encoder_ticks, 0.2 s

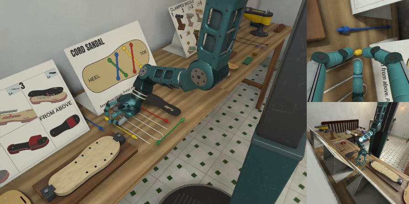R joints 13 -2 75 43 -76 0, 455 46 33, 71 24 -66, 59 -71 38, 19, tips 0 -18 152, 15 9 152, -16 9 153. Torso joints 833. Base. Camera -73 564 669, 42 -67 -62, -85 -52 -1
2200,2021,2897,2540,1182,2054,19,0,-18,152,15,9,152,-16,9,153,833,0,0,2048

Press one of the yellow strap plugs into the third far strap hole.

2189,2044,2850,2544,1205,2045,16,0,-15,152,13,8,152,-13,7,153,833,0,0,2048
